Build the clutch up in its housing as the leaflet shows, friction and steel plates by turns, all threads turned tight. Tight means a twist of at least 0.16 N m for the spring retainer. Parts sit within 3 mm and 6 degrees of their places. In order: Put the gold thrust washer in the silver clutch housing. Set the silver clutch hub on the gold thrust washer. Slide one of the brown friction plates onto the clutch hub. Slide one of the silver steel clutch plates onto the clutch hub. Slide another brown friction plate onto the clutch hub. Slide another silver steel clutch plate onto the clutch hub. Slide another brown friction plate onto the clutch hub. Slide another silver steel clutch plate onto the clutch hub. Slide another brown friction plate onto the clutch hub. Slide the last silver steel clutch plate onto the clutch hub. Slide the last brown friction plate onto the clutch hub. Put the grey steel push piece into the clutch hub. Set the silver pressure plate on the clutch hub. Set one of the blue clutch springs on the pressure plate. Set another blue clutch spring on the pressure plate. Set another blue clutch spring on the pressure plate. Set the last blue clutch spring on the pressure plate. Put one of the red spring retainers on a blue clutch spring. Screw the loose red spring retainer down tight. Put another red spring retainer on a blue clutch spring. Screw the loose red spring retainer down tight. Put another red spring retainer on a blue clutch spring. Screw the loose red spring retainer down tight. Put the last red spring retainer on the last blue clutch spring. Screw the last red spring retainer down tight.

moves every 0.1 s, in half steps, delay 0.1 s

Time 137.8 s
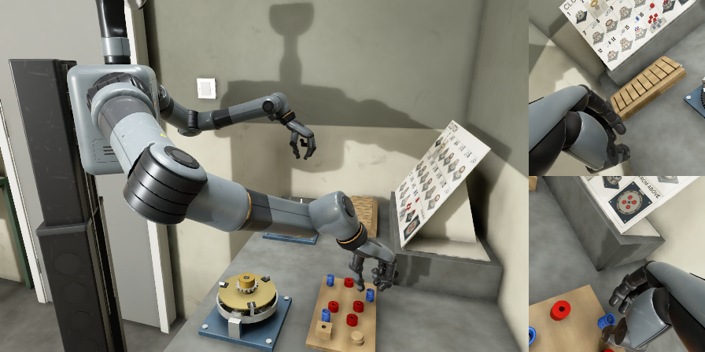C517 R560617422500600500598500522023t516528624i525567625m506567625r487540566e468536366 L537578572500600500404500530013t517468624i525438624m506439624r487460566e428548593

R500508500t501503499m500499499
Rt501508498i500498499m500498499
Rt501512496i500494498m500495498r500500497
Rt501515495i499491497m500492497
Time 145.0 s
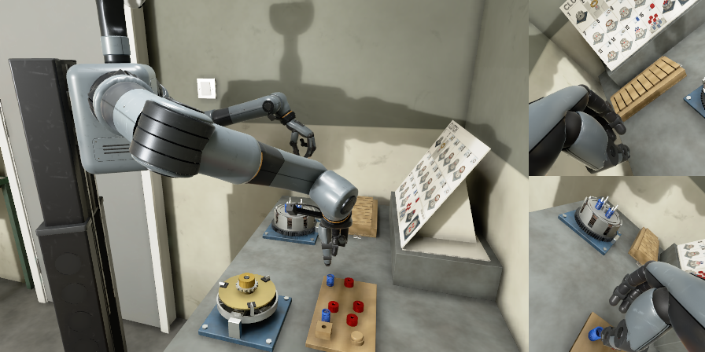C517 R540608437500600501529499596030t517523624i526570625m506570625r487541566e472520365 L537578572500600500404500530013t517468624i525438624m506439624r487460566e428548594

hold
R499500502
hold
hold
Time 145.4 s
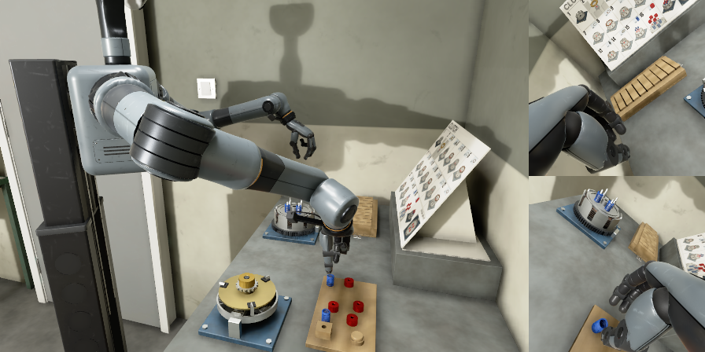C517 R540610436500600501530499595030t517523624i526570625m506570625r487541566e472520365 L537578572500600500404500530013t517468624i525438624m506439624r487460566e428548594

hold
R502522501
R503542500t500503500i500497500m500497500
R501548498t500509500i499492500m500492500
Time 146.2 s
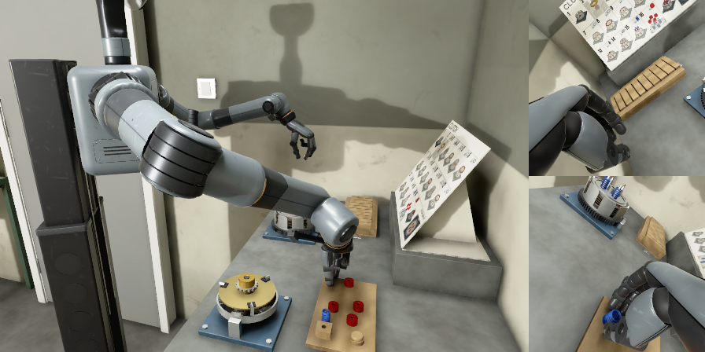C517 R541620436500600501530499595017t517531623i525564625m506565624r487541566e474527367 L537578572500600500404500530013t517468624i525438624m506439624r487460566e428548594

Rr500500501
R500500500t500504500i500496500m500496500
Rt500504499i500498499m500498499
Rt501510497i500495498m500496498r500500497
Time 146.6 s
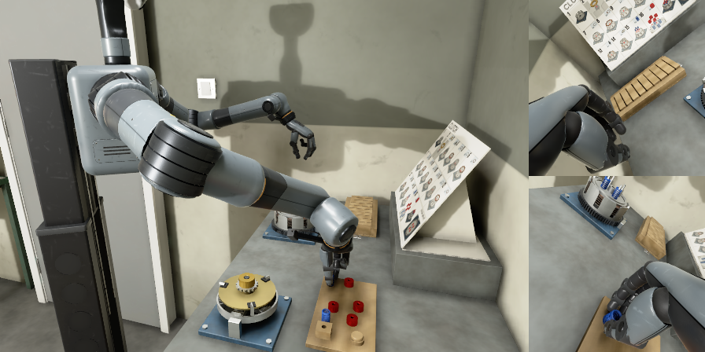C517 R541620436500600500530500595011t517533624i525560625m506560625r487540567e474527367 L537578572500600500404500530013t517468624i525438624m506439624r487460566e428548594

R500490500t502515495i499493497m500494497
R500476500r500500497
R500460500i499492497m500493497r500500497
R498450503r500500497
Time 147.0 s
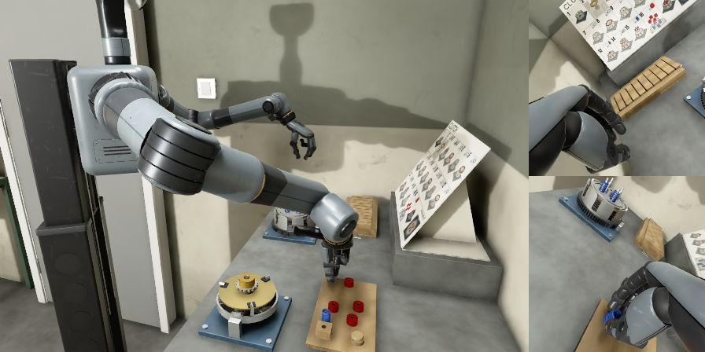C517 R541616436500600500530500595008t517535623i525560624m506559624r487540564e474525367 L537578572500600500404500530013t517468624i525438624m506439624r487460566e428548594

R495438519500504500500r500500497
R492430542500508500500r500500497
R484434574499514502500
R477442602499520502500r500501497
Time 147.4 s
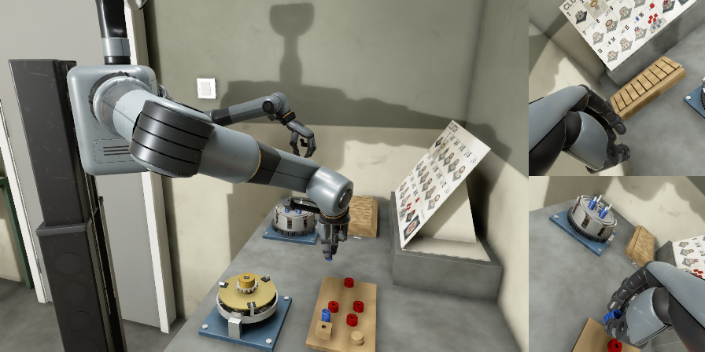C517 R539601445500600500536500593008t517535623i525559624m506559624r487540559e473518365 L537578572500600500405500530013t517468624i525438624m506439624r487460566e428548594

R475446615500524500500
R474448620503524500500
R475452621503524500500m500495498r500501499
R474462622500526500500
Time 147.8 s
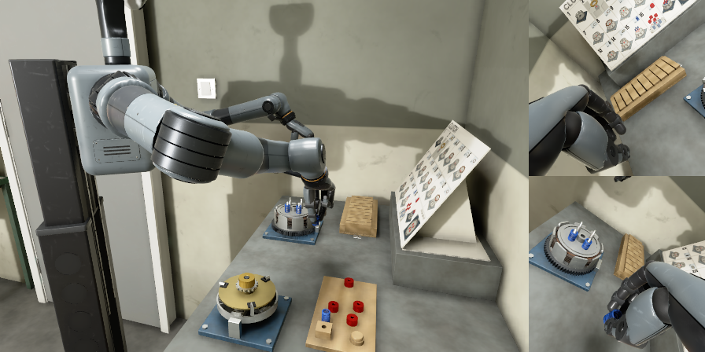C517 R533590471500600500551500586008t517535623i525559624m506559624r487541557e480525371 L537578572500600500404500530013t517468624i525438624m506439624r487460566e428548594

R473474627500526500500e554564576
R472484628501526498500e553562591
R473496627501526498500e547562604
R473504627503526500500e540558616
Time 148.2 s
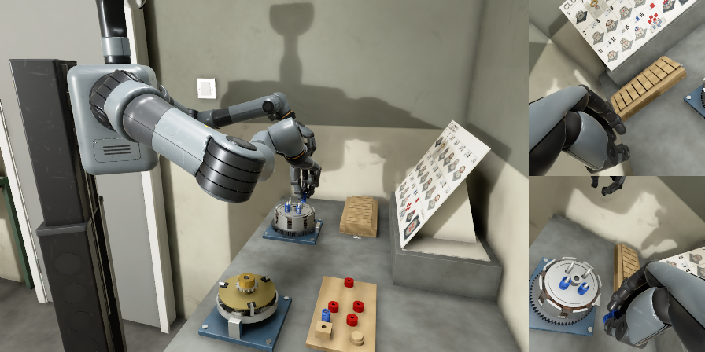C517 R528586495500600500565500576008t517535623i525559624m506559624r487542557e489536385 L537578572500600500404500530013t517468624i525438624m506439624r487460566e428548594

R472510621503526500500e532548620
R474512610500522500500
R482518578500516500500
R491520544501508498500
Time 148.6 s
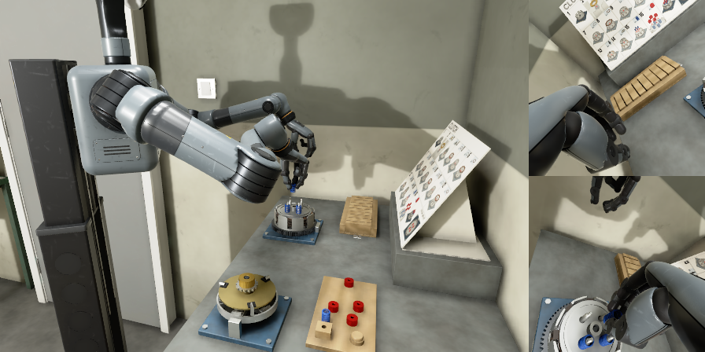C517 R523589521499600500578500562008t517535623i525559624m506559624r487542557e496547414 L537578573500600500404500530013t517468624i525438624m506439624r487460566e428548594

R496516515501504498500
hold
hold
hold
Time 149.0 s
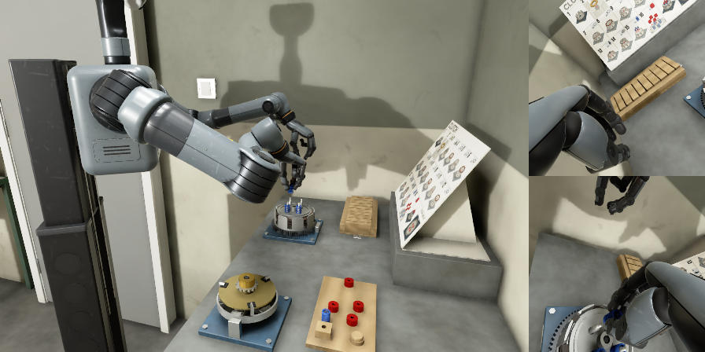C517 R522591523500600501579499561008t517535623i525559624m506559624r487542557e496548417 L537578572500600500404500530013t517468624i525438624m506439624r487460566e428548594

R497516500504498498500
R496532499507500498500
R498542496t501514496i499492498r500501499
R500542497503500500500
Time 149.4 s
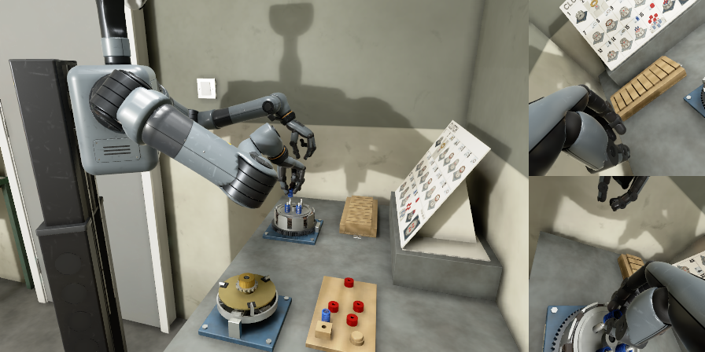C517 R522595523501600504579497561008t517535623i525559624m506559624r487542557e495551415 L537578572500600500404500530013t517468624i525438624m506439624r487460566e428548594

R500538500
R499530502t501510497i500494498m500496498
R500518500t500503499i500498499m500498499
Rt500499500i500501500m500501500
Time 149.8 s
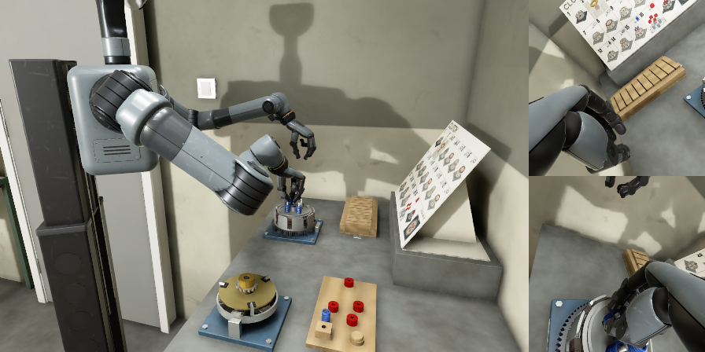C517 R522603523501600504579496561008t517535623i525560625m506559624r486543556e492554415 L537578572500600500404500530013t517468624i525438624m506439624r487460566e428548594

Rt500499500i500501500m500501500
R500500500t500498500i500502500m500502500
Rt500498500i500502500m500502500
Rt500494500i501506500m500506500r500499502
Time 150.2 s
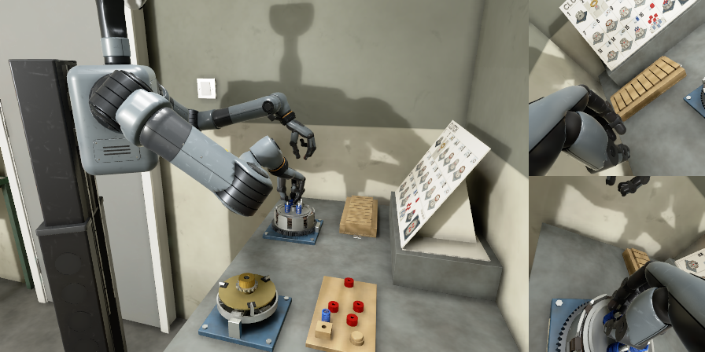C517 R522603523501600505579496561013t516532624i525562625m506562624r486543556e492554415 L537578572500600500404500530013t517468624i525438624m506439624r487460566e428548594

Rm500506500r500498506
Rr500497507
Rt500498500r500498506
Rr500500505
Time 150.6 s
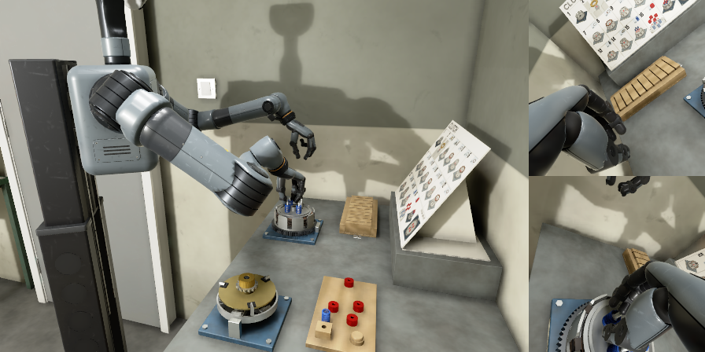C517 R522603523501600505579496561024t516527624i525567625m506567624r487540562e492554415 L537578572500600500404500530013t517468624i525438624m506439624r487460566e428548594

R498494499
R498484499r500500502
R500474500r500500501e511484499
R502466497t500497500i500503500m500503500
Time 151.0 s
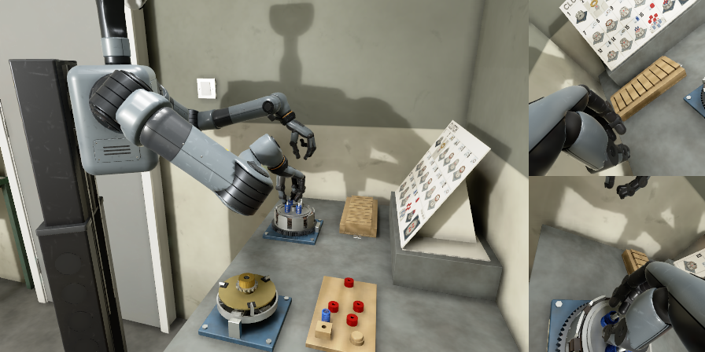C517 R521601523501600505579496561024t516527624i525567625m506567624r487540566e492554415 L537578572500600500404500530013t517468624i525438624m506439624r487460566e428548594

R503456480500504500500
R504452457500508500500
R506464418499514502500
R511480383499518502500
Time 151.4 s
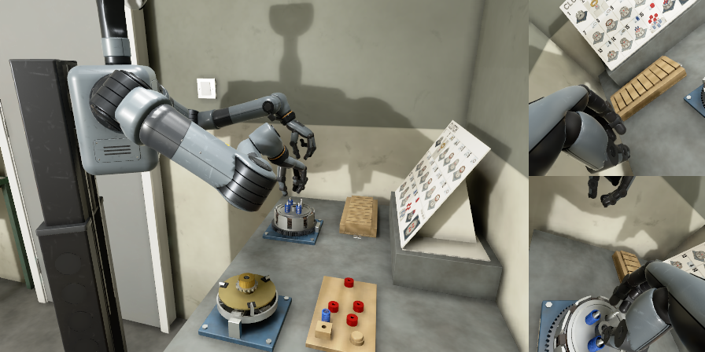C517 R523591514501600504583496556030t516524624i526570625m506570624r487540566e493550406 L537578573500600500404500530013t517468624i525438624m506439624r487460566e428548594

R513488368499522502500e465476393
R512492366497522500500e459466394
R512496366497522500500e450460396
R511500368498522503500e442454403
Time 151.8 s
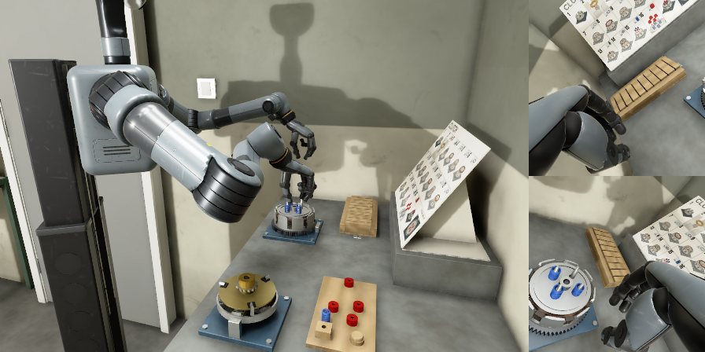C517 R525589488502600504590497544030t516524624i526570625m506570624r487540566e487545389 L537578572500600500405500530013t517468624i525438624m506439624r487460566e428548594

R512504366498524503500e437446409
R513510368497522500500e434440419
R514518370497522500500e434432429
R513524372499522502500e436424442
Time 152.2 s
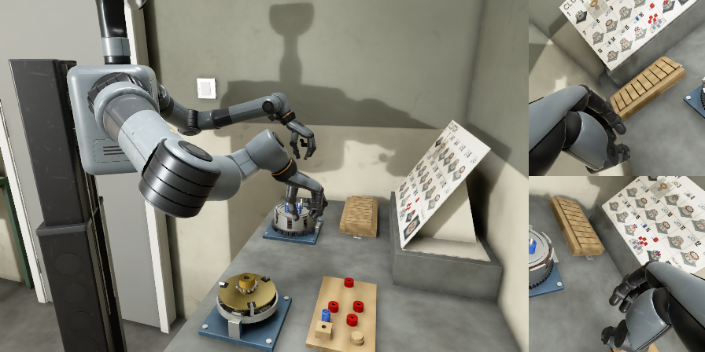C517 R528591460501600502596498528030t516524624i526570625m506570624r487540566e473534369 L537578572500600500405500530013t517468624i525438624m506439624r487460566e428548594

R513532372499522502500
R513536372497522500500
R514540373497522500500
R513542375499522502500
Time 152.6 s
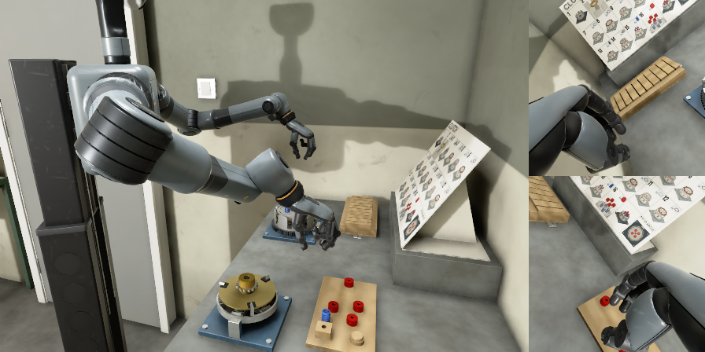C517 R530598432501600501599499512030t516524624i526570625m506570624r487540566e459518358 L537578572500600500405500530013t517468624i525438624m506439624r487460566e428548594

R512540379499520502500
R509536392497518500500
R506536425498512499500
R504534460500506500500
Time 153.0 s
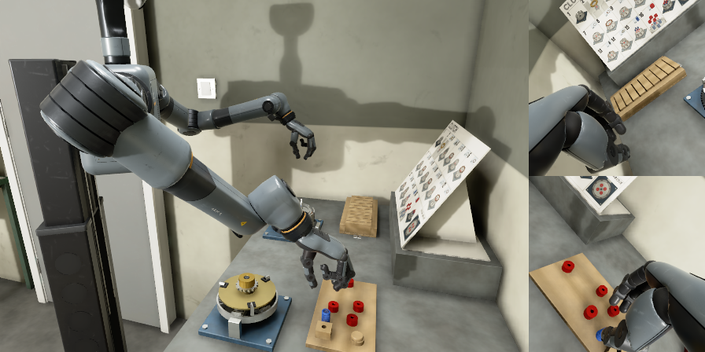C517 R532606407500600500600500498030t516524624i526570625m506570624r487540566e453508356 L537578572500600500404500530013t517468624i525438624m506439624r487460566e428548594

R502522484500504500500
hold
hold
hold
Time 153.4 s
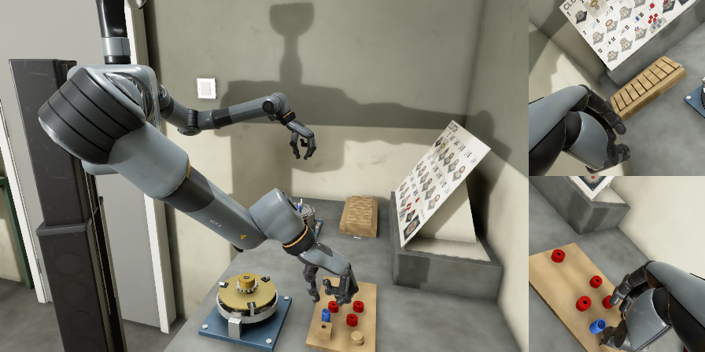C517 R533610404500600500600500496030t516524624i526570625m506570624r487540566e452510356 L537578572500600500404500530013t517468624i525438624m506439624r487460566e428548594

hold
R498520503
R495542503t500504500i500497500m500498500
R496548502t500509500i499491500m500492500
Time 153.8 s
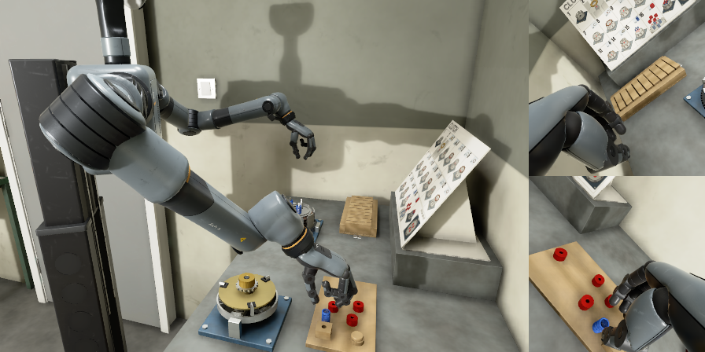C517 R532613405500600500600500496030t516524624i526570625m506570624r487540566e452512356 L537578572500600500404500530013t517468624i525438624m506439624r487460566e428548594

R500538500t500511500i499488500m500489500e503534502
R500522500t501502500i500498500m500499500e508514503
R500508500t501508498i500496499m500497499r500500499e502506501
Rt501513496i500495498m500495498r500500497
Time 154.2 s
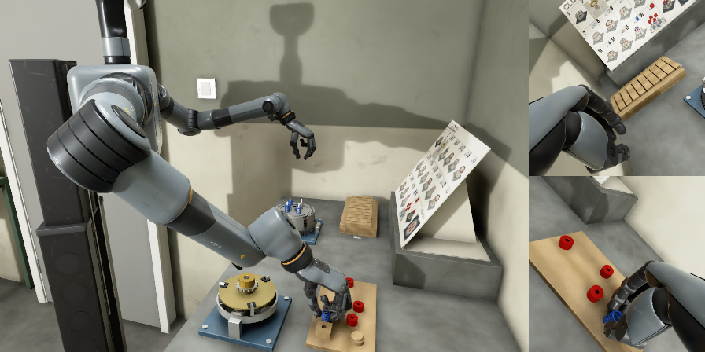C517 R532620405500600500600500496014t517532623i525562625m506564624r487540566e453520356 L537578572500600500404500530013t517468624i525438624m506439624r487460566e428547594

Rt501512497
Ri500495498r500500497
Rm500494498r500500497
R500498500t501509497m500493497
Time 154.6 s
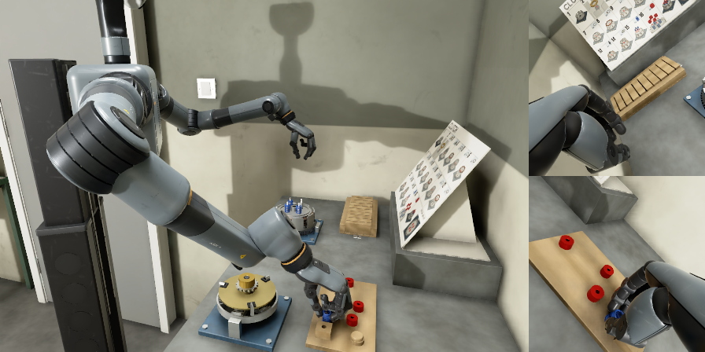C517 R532620405500600500600500496008t517536623i525559624m506562624r487541562e453520356 L537578572500600500404500530013t517468624i525438624m506439624r487460566e428547594

R500490500t501510497r500500497
R500478500
R499462502i500496499r500501497
R500448503500498500500t501511496
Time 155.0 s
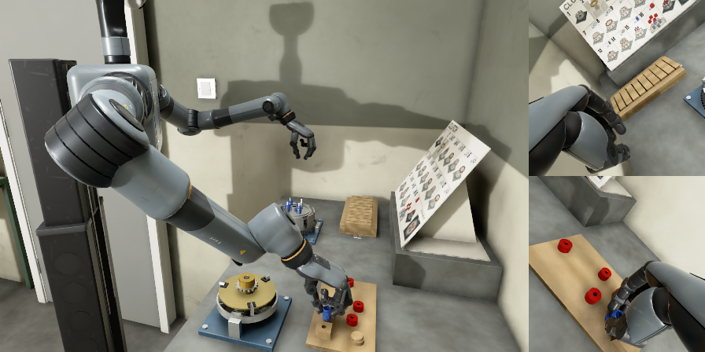C517 R532617405500600500600500496008t517536623i525559624m506562624r487541560e453518356 L537578572500600500404500530013t517468624i525438624m506439624r487460566e428548594

R499438520500490500500
R499436543499480502500m500492497r500501498
R499442576499464502500t501511496i500495499
R498452606500450500500r500501499
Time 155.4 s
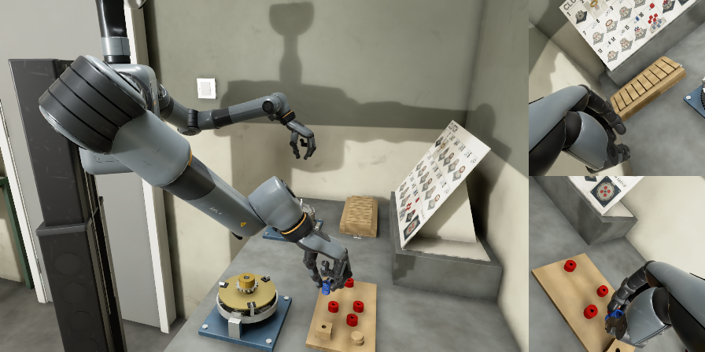C517 R532604411500600500600500507007t517537623i525559624m506562624r487542557e453507356 L537578572500600500404500530013t517468624i525438624m506439624r487460566e428547594

R499456620502444501500t501512496
R498456621502442501500
R498458621500440500500
R498460621500440500500
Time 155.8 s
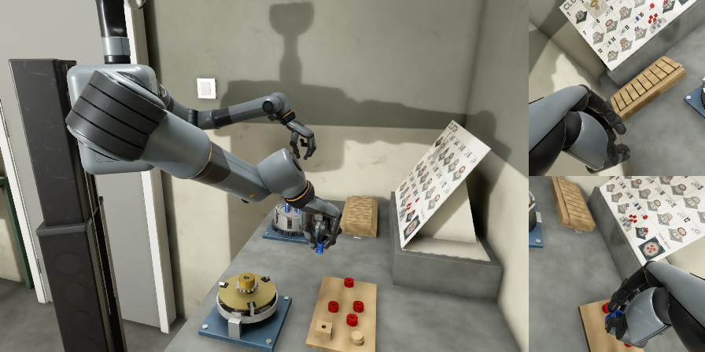C517 R532594437500600500588500547007t517537623i525559624m506562624r486543557e458511358 L537578572500600500404500530013t517468624i525438624m506439624r487460566e428547594

R498466624500440500500
R497474626500440500500e575536544
R499480627500440500500
R499486627502440501500
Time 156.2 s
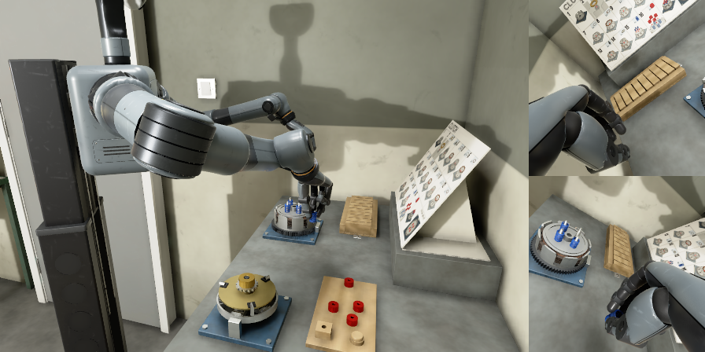C517 R531588464500600500559500581007t517537623i525559624m506562624r486543557e473519365 L537578572500600500404500530013t517468624i525438624m506439624r487460566e428548594

R497492628502438501500
R497498626500438500500
R499502627501438498500
R499506627501440498500
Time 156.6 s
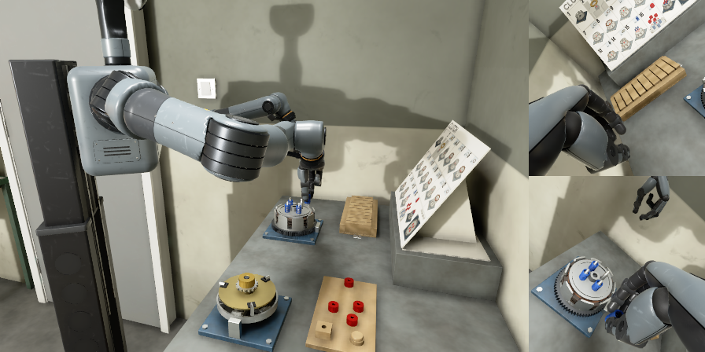C517 R531586491499600499516501599007t517537623i525559624m506562624r486543557e491527384 L537578572500600500404500530013t517468624i525438624m506439624r487460566e428548594

R498506621501442498500
R498508608500448500500
R497512577502464501500e519506592
R496516543503480500500
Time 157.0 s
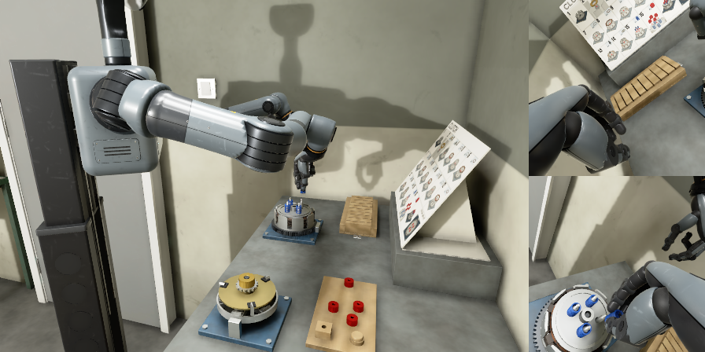C517 R531588517498600499476500597007t517537623i525559624m506562624r486543557e502531411 L537578572500600500404500530013t517468624i525438624m506439624r487460566e428548594

R499512514501492498500
R500506500
R501500498501500498500
hold
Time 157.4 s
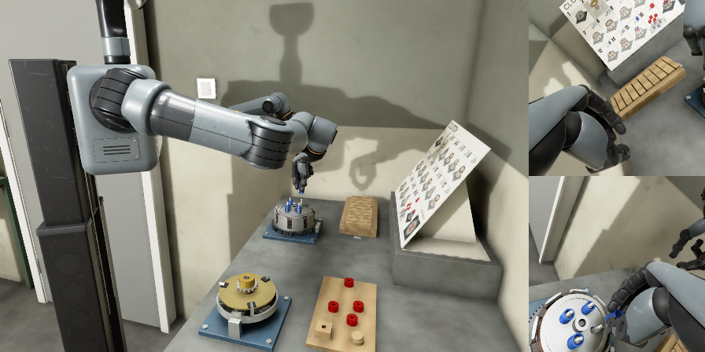C517 R531591520499600500470500595007t517537623i525559624m506562624r486543557e503532418 L537578572500600500404500530013t517468624i525438624m506439624r487460566e428548594

R500502500
R501516496500500503500t500512496m500491496
R502530494503500505500
R501540496502500504500
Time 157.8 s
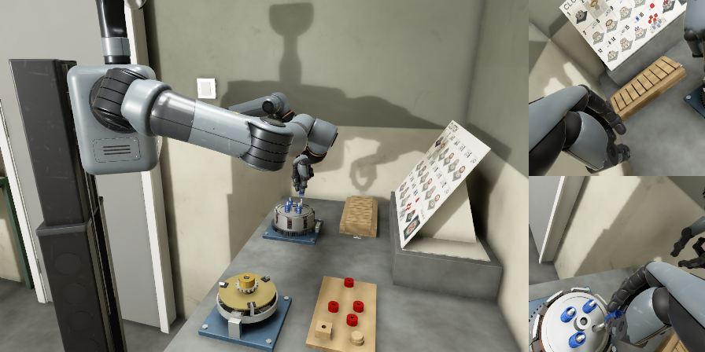C517 R531593519498600500470499595007t517537623i525558624m506562624r486543557e503533418 L537578572500600500405500530013t517468624i525438624m506439624r487460566e428548594

R501542498
R500538500
R500530500t500509497i500497499m500493497
R498520499t500503499i500499500m500498499
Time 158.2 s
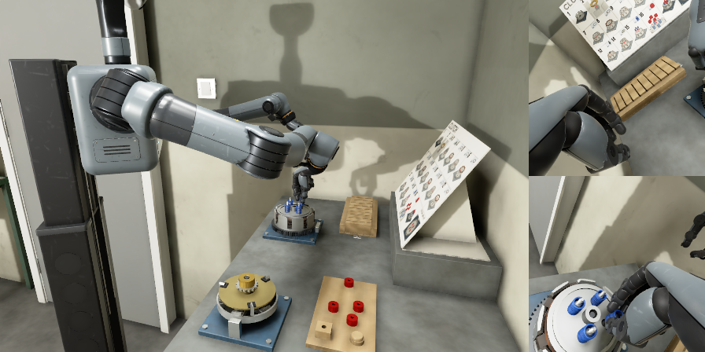C517 R531601519496600501470498595007t517537623i525558624m506562624r486543557e502537420 L537578572500600500404500530013t517468624i525438624m506439624r487460566e428548594

Rt500499500i500501500m500501500
Rt500499500i500501500m500501500
Rt500498500i500502500m500502500
Rt500498500i500503500m500502500
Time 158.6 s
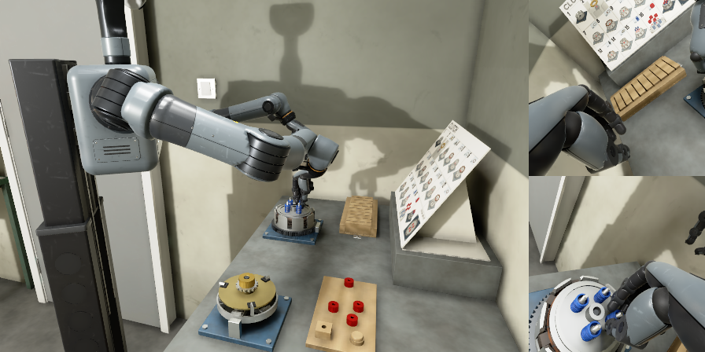C517 R531603519496600501470498595011t517535623i525560624m506564625r486543557e501539420 L537578572500600500404500530013t517468624i525438624m506439624r487460566e428548594

Rt500494500i501507500m500505500r500499502
R501500498t500494500r500499505
Rt500494500m500502500r500499505
R500498500t500497501i500502500m500499500r500499506
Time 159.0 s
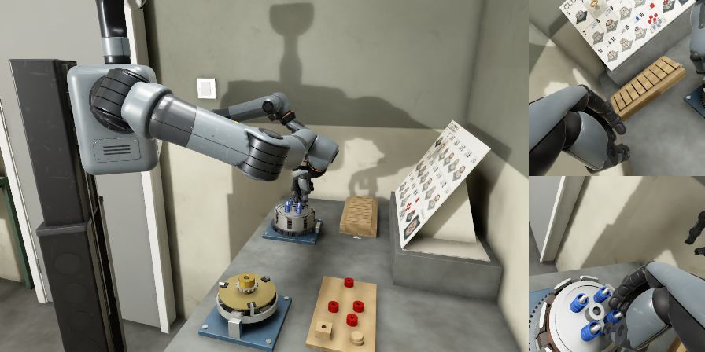C517 R531603519497600501470498595022t517529623i525566624m506569625r487542560e501538420 L537578572500600500404500530013t517468624i525438624m506439624r487460566e428548594

R500492500t500498501r500499505
R500484500r500499504
R500476500
R500468497t500497500i500503500m500503500r500500501
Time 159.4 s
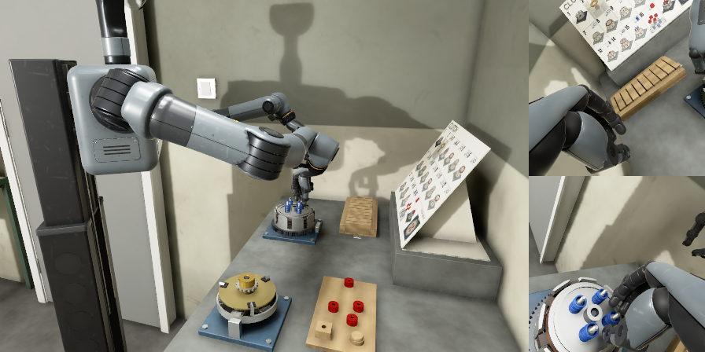C517 R531600519497600501470498595025t516526624i525567624m506567624r487540566e502537419 L537578572500600500404500530013t517468624i525438624m506439624r487460566e428548594

R504456483500504500500t500496500i500504500m500504500r500500501
R508452461500508500500m500503500e503472454
R518464422500516500500e493472423
R526480390500524500500e480478403
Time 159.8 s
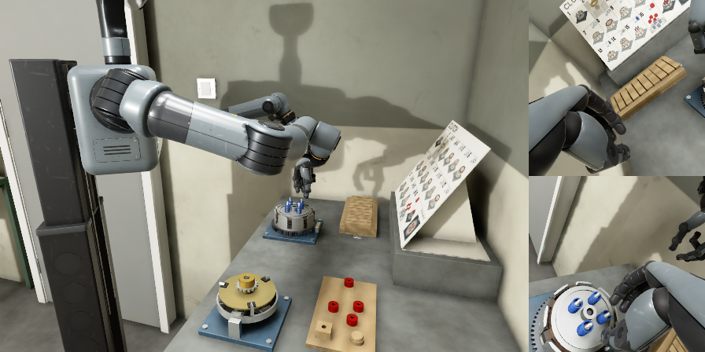C517 R533591510497600501476498597032t516523624i526571624m506571625r487540567e502532409 L537578573500600500404500530013t517468624i525438624m506439624r487460566e428548594

R530490376500526500500e468480395
R531496374500526500500
R530506376498526499500
R530516376497526500500
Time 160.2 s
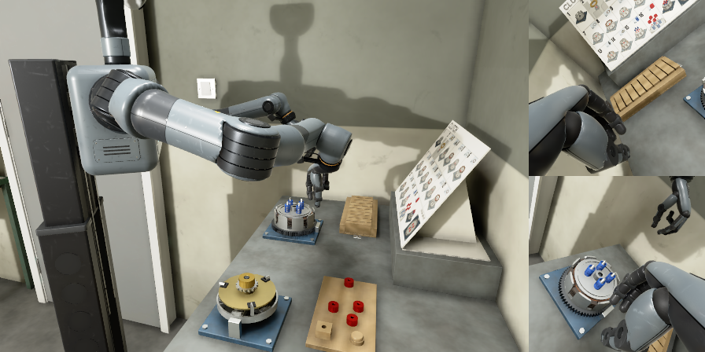C517 R540590483498600501496499600032t516522624i526571624m506571625r487540567e493528387 L537578572500600500405500530013t517468624i525438624m506439624r487460566e428548594

R531528381497524500500
R531540381498524499500e457484445
R528548384498524499500e459484452
R528552387498524499500
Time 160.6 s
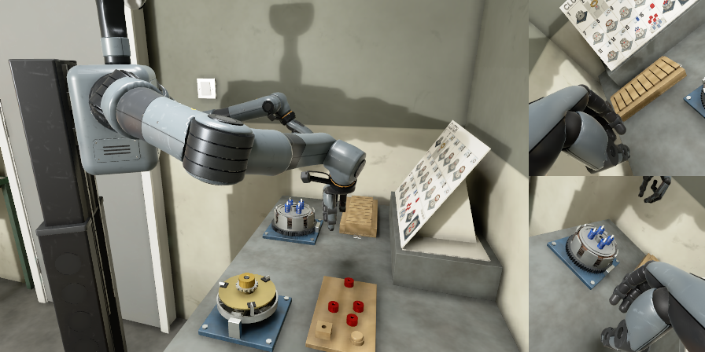C517 R545597460499600501512499599032t516522624i526571624m506571625r487540567e486526377 L537578572500600500404500530013t517468624i525438624m506439624r487460566e428548594

R526552393498522499500
R523550403498520499500
R515546436498514499500
R509536466500508500500
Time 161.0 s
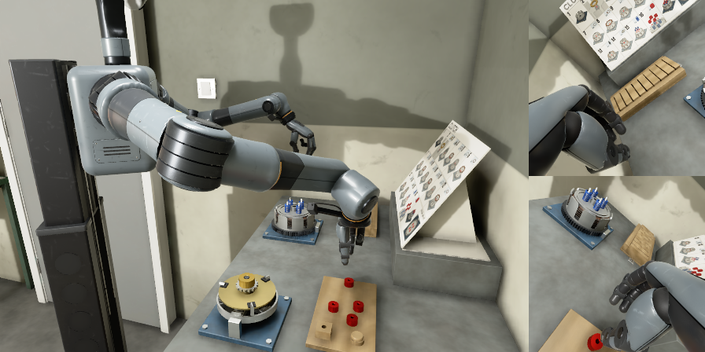C517 R551608438500600500528500596032t516522624i526571624m506571625r487540567e478526370 L537578572500600500404500530013t517468624i525438624m506439624r487460566e428548594

R503520490
hold
hold
R500500500
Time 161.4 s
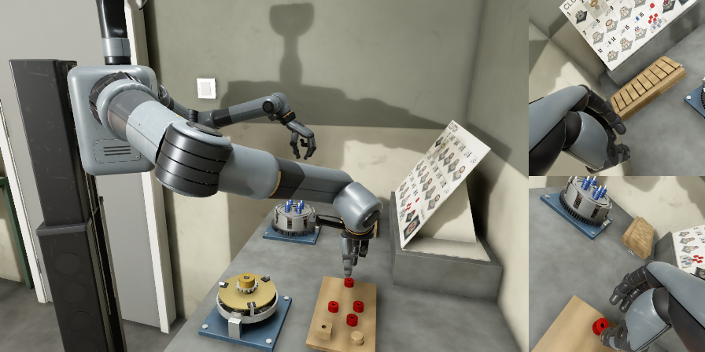C517 R551612436500600500530500595032t516522624i526571624m506571625r487540567e478528370 L537578572500600500404500530013t517468624i525438624m506439624r487460566e428548594

hold
R500504500
R503520500
R504538498t500505500i500498500m500497500
R503546500t500507500i499493500m500492500
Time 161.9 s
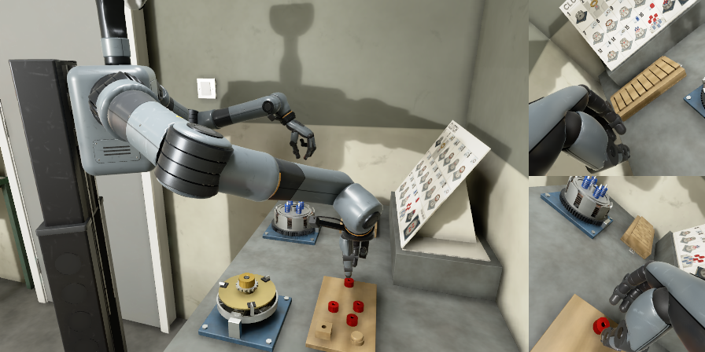C517 R552614436500600500530500595032t516522624i526571624m506571625r487540567e478529371 L537578572500600500404500530013t517468624i525438624m506439624r487460566e428548594

R501540498i499489500m500490500
R500524500t500505500i500496500m500495500
Rt500505500i500495500m500496500
R498502499t501503499i500499500m500499500
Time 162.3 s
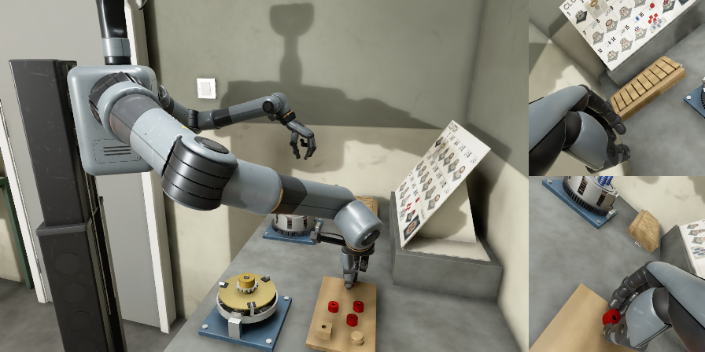C517 R552622436500600500530500595018t516528624i525563625m506562625r487540567e479534373 L537578572500600500404500530013t517468624i525438624m506439624r487460566e428548594

Rt501508497i500495498m500496498r500500498
Rt502514496i499493498m500494497r500500497
Rt502515496i499492498m500494497
R500498500i499492498m500494498r500500497
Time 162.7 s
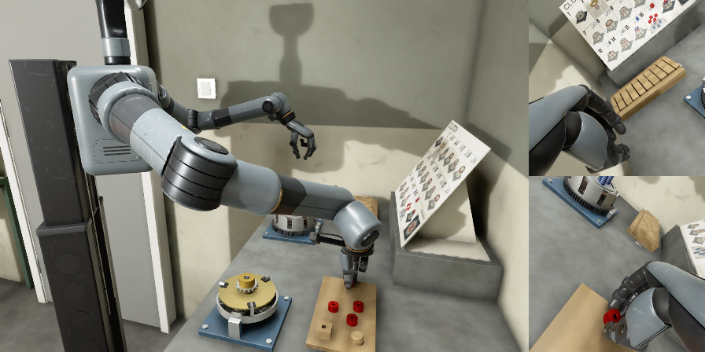C517 R552622436500600500530500595015t517531623i525563624m506561624r487540565e479534373 L537578572500600500404500530013t517468624i525438624m506439624r487460566e428548594

R500488500m500493498r500500497
R500476500i499491497r500500497e504478495
R500460500r500500497e502468491
R499450504500498500500e496472489
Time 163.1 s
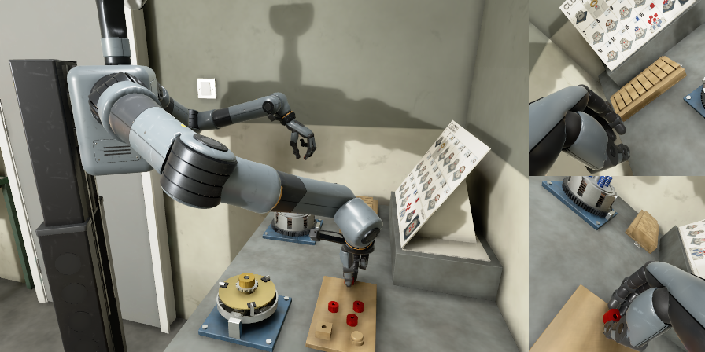C517 R552618436500600500530500595014t517531623i525563625m506560624r487540561e479530372 L537578572500600500404500530013t517468624i525438624m506439624r487460566e428548594

R493440522500490500500r500501497
R485436544500478500500
R475444580500462500500
R467456609499448502500r500501499
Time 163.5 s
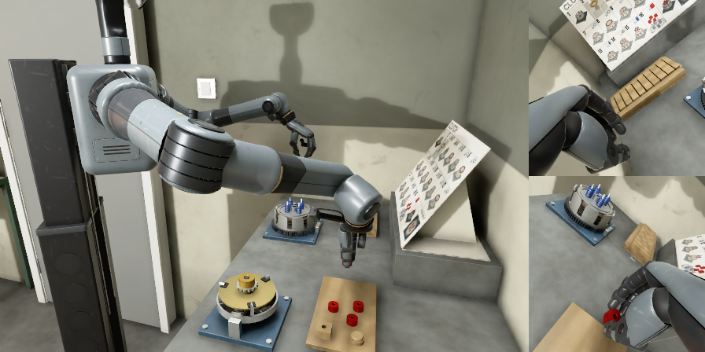C517 R550606442500600500519500598014t517531623i525562624m506560624r487541558e480526372 L537578572500600500405500530013t517468624i525438624m506439624r487460566e428548594

R463462624499442502500
R462464625499442502500e554512566
R460468624500440500500e559510580
R461470623500440500500e556514593
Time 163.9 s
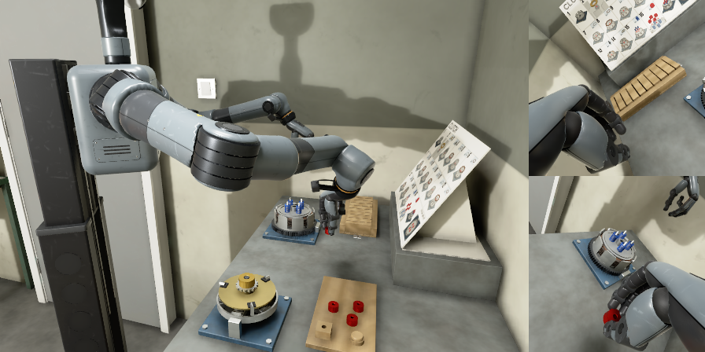C517 R543599465500600499481500598014t517531623i525562624m506560624r487542557e489529382 L537578572500600500404500530013t517468624i525438624m506439624r487460566e428548594

R460474624500440503500e552514608
R460478624500440503500e546506619
R461484623500442500500
R466488611500448500500
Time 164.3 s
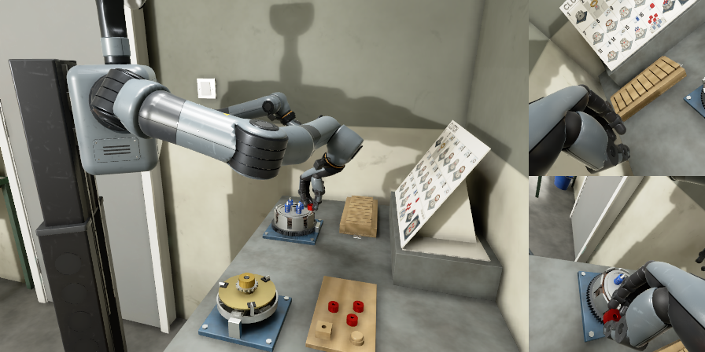C517 R534593492499600499440500580014t517531623i525562624m506560624r487542557e501532405 L537578572500600500404500530013t517468624i525438624m506439624r487460566e428548594

R473498578500462500500
R484510543500478500500
R495510516t500514495r500501499
hold
